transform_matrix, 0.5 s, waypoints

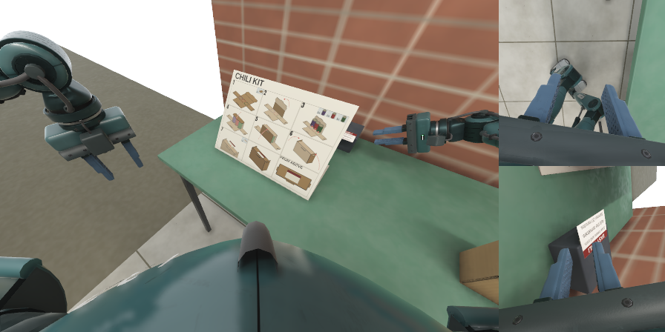R 583 -418 921, 48 69 -54, 31 45 84, 25. L 351 291 1002, 0 0 -100, 65 -76 0, 50. Base. Head 2 48. Camera 108 2 1287, 67 2 -74, 3 -100 0
right matrix: -0.824 0.308 0.476 0.583 0.567 0.447 0.692 -0.418 0.000 0.840 -0.542 0.921; gripper: 0.025
left matrix: 0.759 0.651 -0.004 0.351 0.651 -0.759 0.001 0.291 -0.002 -0.003 -1.000 1.002; gripper: 0.050
base: 0.000 0.000 0.000
head: 0.034 0.838

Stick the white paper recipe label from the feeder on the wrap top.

right matrix: -0.829 0.311 0.465 0.590 0.560 0.449 0.696 -0.408 0.007 0.837 -0.547 0.921
left matrix: 0.758 0.652 -0.005 0.351 0.652 -0.758 0.002 0.291 -0.003 -0.005 -1.000 1.002
head: 0.032 0.837
